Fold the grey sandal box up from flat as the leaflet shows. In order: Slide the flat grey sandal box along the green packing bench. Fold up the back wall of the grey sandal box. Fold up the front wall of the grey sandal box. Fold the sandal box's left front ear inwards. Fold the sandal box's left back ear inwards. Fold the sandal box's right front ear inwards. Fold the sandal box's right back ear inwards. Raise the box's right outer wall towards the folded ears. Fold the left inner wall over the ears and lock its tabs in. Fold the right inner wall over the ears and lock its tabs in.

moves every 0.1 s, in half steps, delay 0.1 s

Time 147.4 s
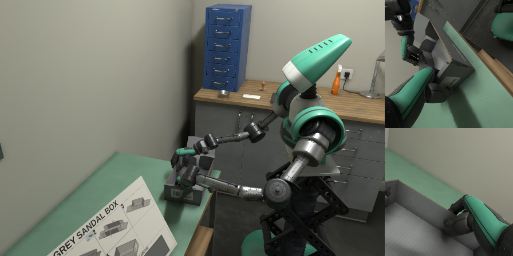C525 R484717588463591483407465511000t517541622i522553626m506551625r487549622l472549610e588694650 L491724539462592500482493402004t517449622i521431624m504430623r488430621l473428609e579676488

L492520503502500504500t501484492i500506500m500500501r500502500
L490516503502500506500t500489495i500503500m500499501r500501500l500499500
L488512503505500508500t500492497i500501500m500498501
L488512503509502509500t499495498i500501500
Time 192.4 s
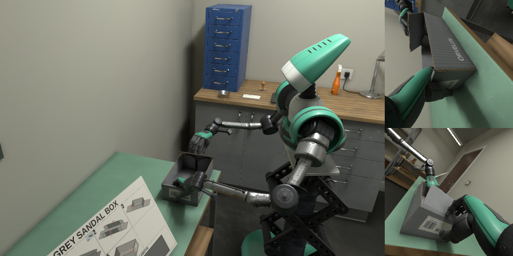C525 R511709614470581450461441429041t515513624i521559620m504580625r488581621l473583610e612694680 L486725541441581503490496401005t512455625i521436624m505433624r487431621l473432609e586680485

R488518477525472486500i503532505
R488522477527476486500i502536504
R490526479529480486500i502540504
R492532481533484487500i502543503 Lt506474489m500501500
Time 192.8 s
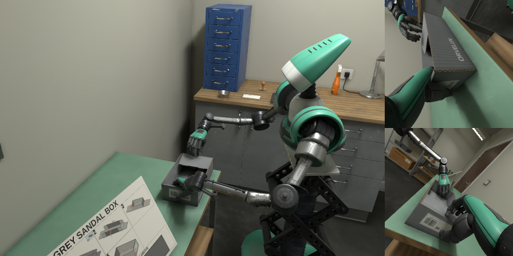C525 R510710613486591462470459414042t515513624i521560620m504581625r488581621l473583610e599687680 L487725541441581502490496401005t512455625i521436624m504433624r487432621l473432609e586680485

R493544483535488487500i502546502m500499500
R495558486531492488500i501548501 Ll499501500
R497572492525496490500t500502500m500498500r500498500l500498500
R500586502517500493500 Ll500501500
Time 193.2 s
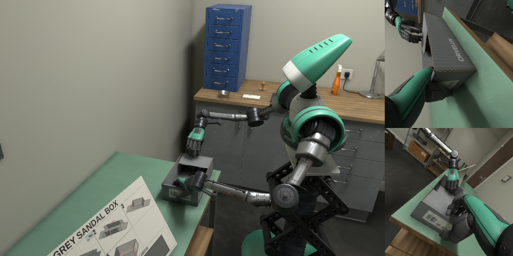C525 R510710614493597478475477406044t515514624i522564616m504581624r488581621l473583610e591683678 L487725541441580503490496401005t512455625i521436624m504433624r487432621l472432609e586680485

R492504499498500498500t500501500i499545505 L492506499500500498500
R492500499i499543507m500496502 L492506499
Ri499532504m500495501 Lm500502499
Ri500484503 Lt506476490i499507498m500503499
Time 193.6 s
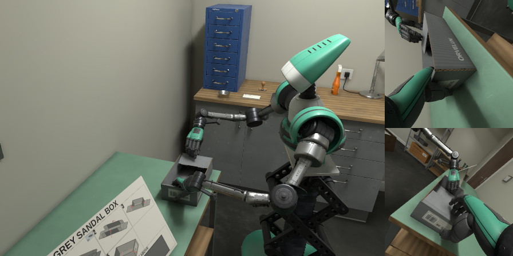C525 R508711613494597476475475407062t515515624i521606622m504579625r488579621l473581610e591683678 L485725540442581503490496401005t512453624i521435624m504432624r487431621l473431609e586680485

Ri500475504
Ri500479502
hold
hold
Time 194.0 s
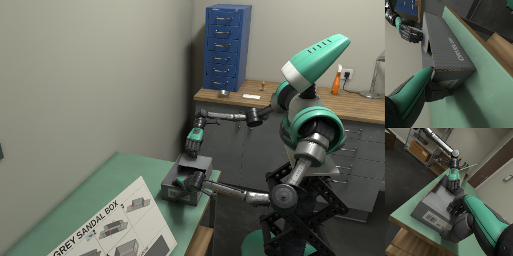C525 R509710613494597476475476406050t515515624i521580626m504579626r488579621l473581610e591683678 L486725540441581503490496401005t512453624i521434624m504432624r487431621l473431609e586680485

R500496500t500495500i500504500m500504500r500505500l500505500 L502508500t506473488i500510498m500505499r500504499
R500490500t500497500i500503500r500503500l500504500 L502510500t507465482i500514496m500507498r500505499l501503500
R500488500t500492500i500507500m500510500r500508500l500508499 L502512500t508464481i500514495
R502492496500502500500t500498500i500501500m500506500r500502500l500501500
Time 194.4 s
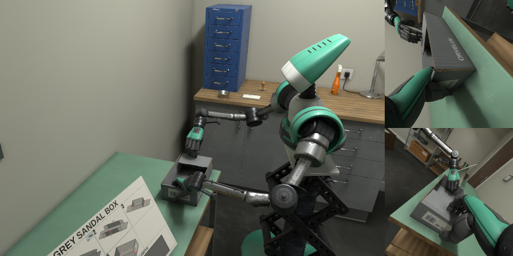C525 R509708613494597477475476406058t515510624i521584626m504583625r488584622l472587609e591683679 L486725540441581503490496401004t512453624i521435624m504432624r487431621l473431609e586680485

R509500483504506500500t500494500i500506500m500510500r500506500l501502500 L502514500
R514510469506508500500t500498500i500502500m500506500r500502500l500501500 L502516500
R513516465506508500500t500492500i500507500m500511500r500507500l500506498
R510520471506508498500m500508499l500506498
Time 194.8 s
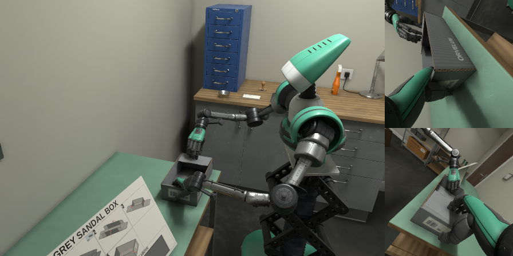C525 R511709609493598480470479407071t515505625i521589626m504594625r488589622l472590609e592684678 L486725540441581503490496401004t512453624i521435624m504432624r487431621l473431609e586680485

R505526484506504498500i500505500m500503500
R499528492i500503500m500497500
R498528500504500500500r500501500
R498526502i500502499m500497500
